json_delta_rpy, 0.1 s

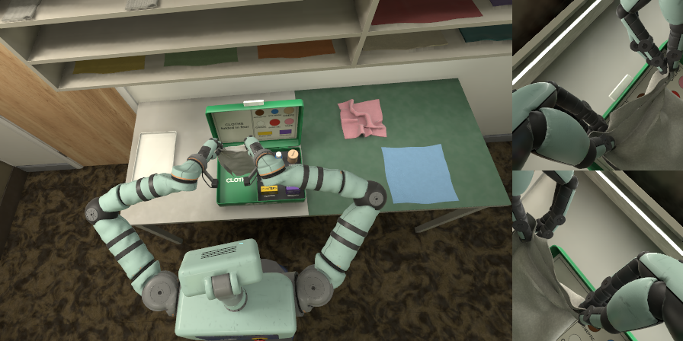R 541 -46 378, 39 20 -90, 84 31 44, 0, tips 13 34 105, 18 39 105, 7 43 105. L 541 59 378, 40 -20 -90, -84 31 -44, 0, tips 15 -37 103, 17 -48 105, 3 -42 102. Base. Camera 96 -115 1209, 40 5 -92, -3 -100 -7

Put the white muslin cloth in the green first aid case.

{"base": {"forward": 0.2, "left": 12.7, "turn_left": 0.0}}
